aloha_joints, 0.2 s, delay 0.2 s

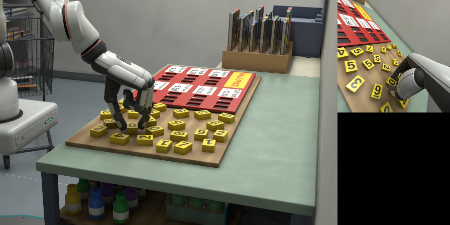R joints 32 7 115 34 51 -98, 569 -164 897, 4 1 -100, 93 38 4, 10, tips 21 44 176, 22 90 178, 9 62 93, -14 58 83, -31 58 75. Torso joints 396. Base. Camera 949 -1244 1319, -24 91 -33, 96 26 2
[0.552, 0.116, 2.000, 0.592, 0.888, -1.713, 0.08, 0.021, 0.044, 0.176, 0.022, 0.090, 0.178, 0.009, 0.062, 0.093, -0.014, 0.058, 0.083, -0.031, 0.058, 0.075, 0.396, 0.000, 0.000, 0.000]

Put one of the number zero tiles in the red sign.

[0.552, 0.112, 2.000, 0.587, 0.893, -1.709, 0.00, 0.022, 0.050, 0.175, 0.023, 0.085, 0.177, 0.009, 0.063, 0.092, -0.015, 0.060, 0.081, -0.030, 0.058, 0.074, 0.396, 0.000, 0.000, 0.000]
